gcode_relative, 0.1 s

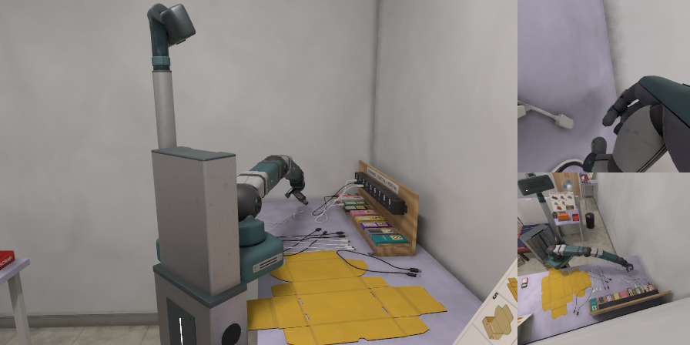R 808 367 50, 48 -25 -84, 45 89 -1, 9, tips 17 29 106, 18 64 107, 6 44 73. Base. Camera -574 -739 580, 68 71 -20, 72 -70 -3

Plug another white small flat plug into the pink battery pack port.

G91 G1 X1.0 Y-0.3 Z-0.3 A-0.1 B0.0 C0.0 S13.1
